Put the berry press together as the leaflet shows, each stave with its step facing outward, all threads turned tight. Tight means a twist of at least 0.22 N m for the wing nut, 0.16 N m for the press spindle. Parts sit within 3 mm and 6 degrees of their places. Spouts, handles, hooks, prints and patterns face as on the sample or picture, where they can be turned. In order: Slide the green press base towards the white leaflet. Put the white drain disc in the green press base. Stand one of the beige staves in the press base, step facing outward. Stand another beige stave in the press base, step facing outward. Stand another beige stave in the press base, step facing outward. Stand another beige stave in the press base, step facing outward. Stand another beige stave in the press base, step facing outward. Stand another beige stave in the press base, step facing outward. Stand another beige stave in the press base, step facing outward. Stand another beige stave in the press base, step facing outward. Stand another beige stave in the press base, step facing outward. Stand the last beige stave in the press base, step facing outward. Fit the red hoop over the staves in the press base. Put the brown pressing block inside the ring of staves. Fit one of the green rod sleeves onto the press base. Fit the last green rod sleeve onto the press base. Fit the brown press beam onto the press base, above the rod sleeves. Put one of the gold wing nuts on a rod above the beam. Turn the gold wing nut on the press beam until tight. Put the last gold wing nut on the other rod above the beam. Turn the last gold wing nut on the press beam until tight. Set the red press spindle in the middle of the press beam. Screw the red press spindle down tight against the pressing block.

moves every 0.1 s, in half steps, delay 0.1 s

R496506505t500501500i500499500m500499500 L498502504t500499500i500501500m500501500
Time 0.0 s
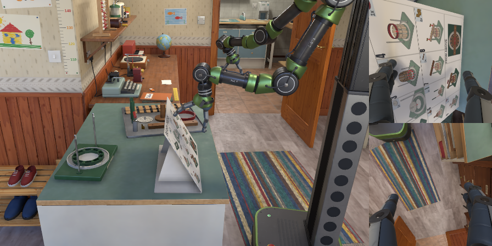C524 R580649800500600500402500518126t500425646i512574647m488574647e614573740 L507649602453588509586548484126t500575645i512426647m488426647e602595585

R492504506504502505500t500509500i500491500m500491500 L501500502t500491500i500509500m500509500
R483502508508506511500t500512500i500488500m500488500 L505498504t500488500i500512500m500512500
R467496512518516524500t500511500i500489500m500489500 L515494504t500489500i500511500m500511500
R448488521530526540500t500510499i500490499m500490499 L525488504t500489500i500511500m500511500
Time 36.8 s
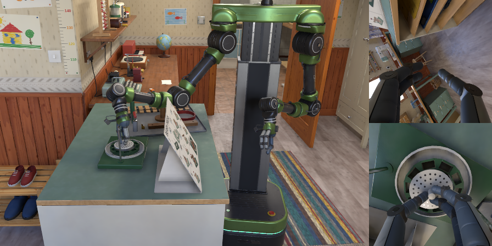C524 R429680611501600501450500587001t500489645i512510647m488505646e496641667 L603692620472559424554575538030t500524645i512477646m488477646e683666701

hold
hold
hold
R505498504
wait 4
R505498504500500503500
R505500506
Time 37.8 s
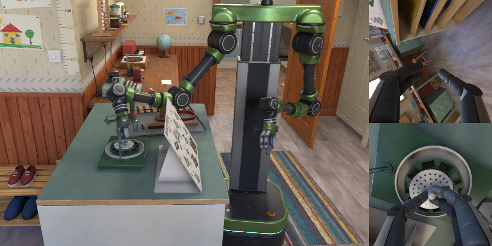C524 R429679611501600501450500587001t500489645i512510647m488505646e496641668 L603692620472559424554575538030t500524645i512477646m488477646e683666701

R507502510501500504500
R508504511502500503500
R508504511502500503500
R507502510502500503500
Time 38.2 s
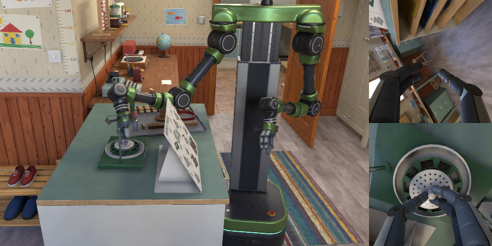C524 R429680612499600501450498587001t500489645i512510647m488505646e497643668 L603692620472559424554575538030t500524645i512477646m488477646e683666701

R505502506
R505502504t500507497i500488495
R504504502
R504506502
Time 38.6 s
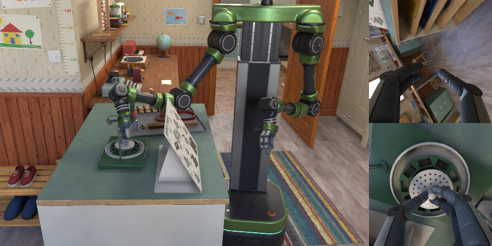C524 R430681613498600502450497587001t500489645i512510647m488505646e498644669 L603692620472559424554575538030t500524645i512477646m488477646e683666701

R504508502
R504510502
R504512502
R504514502
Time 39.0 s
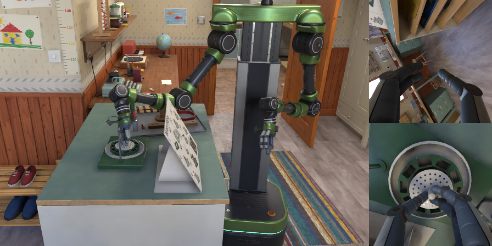C524 R430682613498600502450497587001t500489645i512510647m488505646e499644669 L603692620472559424554575538030t500524645i512477646m488477646e683666701

R504514502
R504512502
R503510500
R503508500
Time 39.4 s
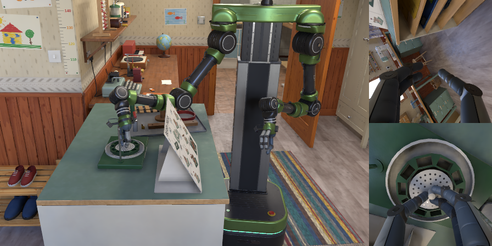C524 R430685613498600502450497587001t500489645i512510647m488505646e499644669 L603692620472559424554575538030t500524645i512477646m488477646e683666701

hold
hold
hold
Rt500504499i500494498
R502498503t500500501i500499500
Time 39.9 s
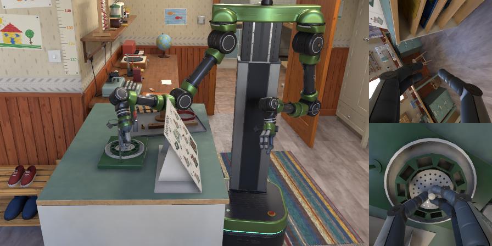C524 R430685613498600502450497587001t500489645i512510647m488505646e499644669 L603692620472559424554575538030t500524645i512477646m488477646e683666701

Rt500498500i500501500m500502500
R502498503t500497500i500503500m500503500
R504488502t500496499i500504499m500505500
R504474502t500492499i500508499m500513500
R504462502t500490500i500510499m500517500
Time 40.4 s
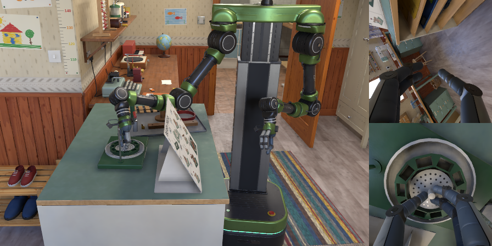C524 R430685613498600502450497587007t500486645i512514647m488507646e499644669 L603692620472559424554575538030t500524645i512477646m488477646e683666701

R504460502t500493501i500507500m500512501
R504470502
hold
hold
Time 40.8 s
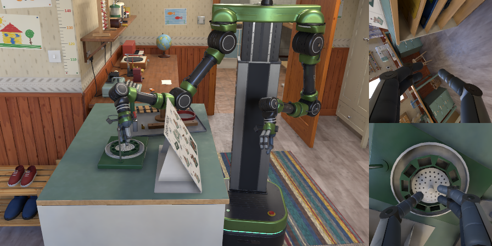C524 R430679613497600502450497587028t500477646i512522647m488521647e498643669 L603692620472559424554575538030t500524645i512477646m488477646e683666701

hold
hold
R503496500t500498500i500502500m500502500 L498490491498504501500
R503490500497502502500 L494476479497510500500
R503480500493504508500 L482452456494520499500
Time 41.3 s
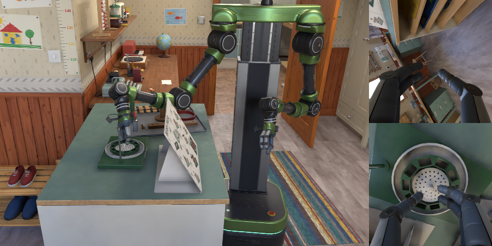C524 R430678613498600502450497587029t500476646i512523647m488522647e498643668 L602691619472558424554575538030t500524645i512477646m488477646e682666700

R503470500488508514500 L472432436493528498500
R502462499483512520500 L463416418492534499500
R499458496478514527500 L458412407492538499500
R498458494474514529500 L456410401490540497500
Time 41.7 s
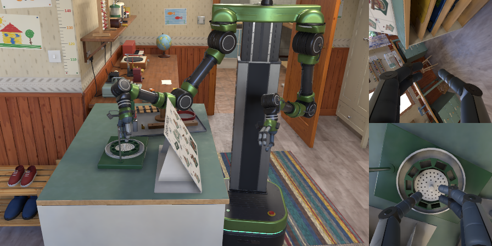C524 R430674612491600497454499589032t500475646i512524647m488523647e500646670 L598682610462557427559576528030t500524645i512477646m488477646e675668697

R497456492473516530500 L456410398490542497500
R497456492473516530500 L455412396490542497500
R496456491473516530500 L454414395490540497500
R496462491474516529500 L453418398489540498500
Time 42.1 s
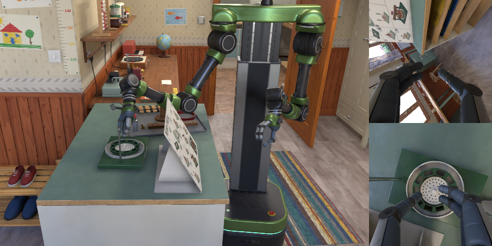C524 R428666610472594482462506592032t500475646i512524647m488523647e508653675 L589666592445554436565576508030t500524645i512477646m488477646e657668680

R494466489475514526500 L454426402489538498500
R497476492480512523500 L464444419492530499500
R498482494485508516500 L476460441494522499500
L488480467
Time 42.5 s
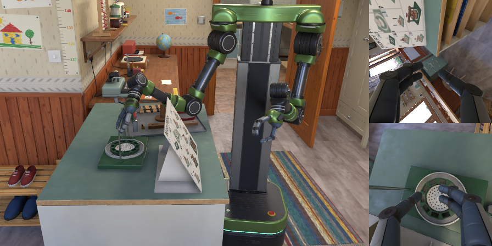C524 R426661608457586473468513594032t500475646i512524647m488523647e514657678 L581654577434551446565575491030t500524645i512477646m488477646e648665664

L495490486
hold
hold
hold
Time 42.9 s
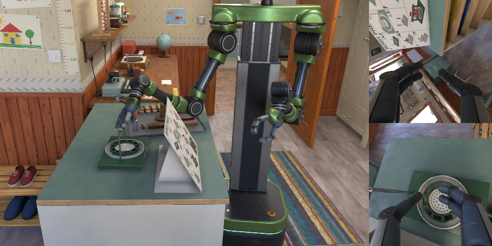C524 R426660608455585472469515594032t500475646i512524647m488523647e514657678 L579652574432551448565575488030t500524645i512477646m488477646e647664662

hold
hold
L506502501
R503500500 L508502504
R503502500 L511500504
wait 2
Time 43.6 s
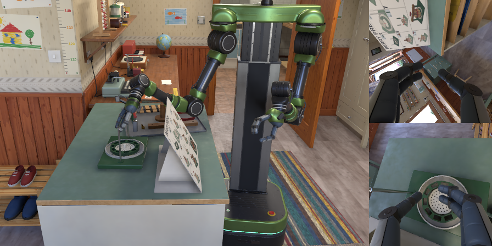C524 R426660608455585472469515594032t500475646i512524647m488523647e514657678 L580652574432551448565575488030t500524645i512477646m488477646e647664663

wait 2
R503496500 L503500500
R503484500e487480500 L503488500e485480494
R503466500e487462500 L503470500e485464494
R504448502e487446500 L504450502e484448492
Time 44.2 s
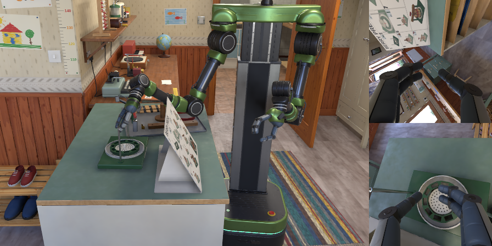C524 R426659608455585472469515594032t500475646i512524647m488523647e514655678 L580651574432551448565575488030t500524645i512477646m488477646e647662662

R504434502e483438498 L504436502e482440489
R504436502e483438498 L504438502e482438489
R503440500e484438499 L503442500e483440490
R503446500e487440500 L503448500e485440494
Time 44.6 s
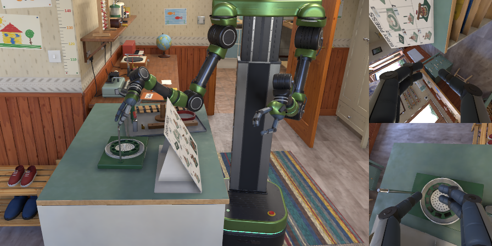C524 R426650608455584472469515594032t500475646i512524647m488523647e514648678 L580642574432551447565575488030t500524645i512477646m488477646e647655662

R503448500e487438500 L503448500e485440494
R504448502e488438501 L504450502e486440495
R504456502e491440502 L504458502e489442498
R504470502e491454502 L504472502e490456500
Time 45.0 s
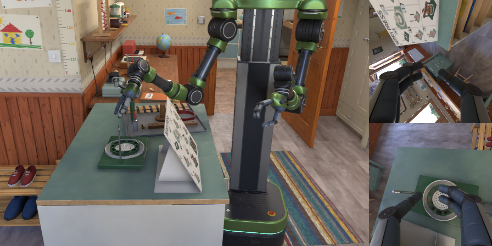C524 R426641608455585472469515594032t500475646i512524647m488523647e514637678 L580632574432551448565575488030t500524645i512477646m488477646e647644662

hold
hold
hold
hold
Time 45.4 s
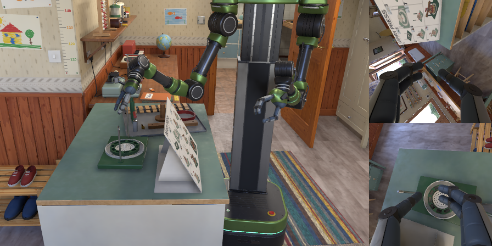C524 R426638608455585472469515594032t500475646i512524647m488523647e515635678 L581630574432551448565575488030t500524645i512477646m488477646e648642663

B500501494
B499502481
B499504464
R502498503498500501500 B499505449
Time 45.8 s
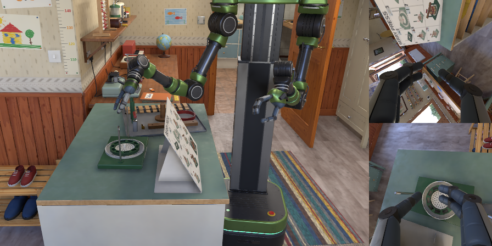C524 R424638612454585473471515595032t500475646i512524647m488523647e514635680 L578630575430551449565575486030t500524645i512477646m488477646e647642662

B499507438
B498507432
B498507431
B498507435
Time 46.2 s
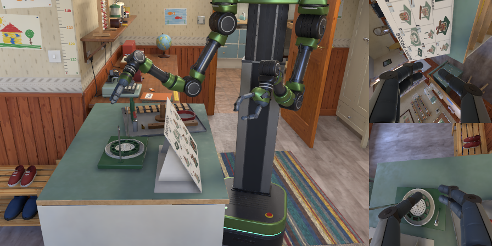C524 R411638650449584482490515598032t500475646i512524647m488523647e512635702 L554630584422551464561575474030t500524645i512477646m488477646e637642656

B498508442
B497506455
R500498523 B498502473
B499499488
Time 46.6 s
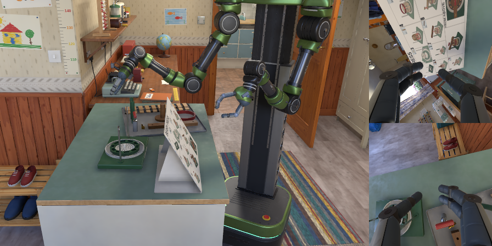C524 R406638681447584490505515599032t500475646i512524647m488523647e514635718 L538630593417551476556575465030t500524645i512477646m488477646e631642654

B500499488
B501500475
B502501458
L504500502 B501501444
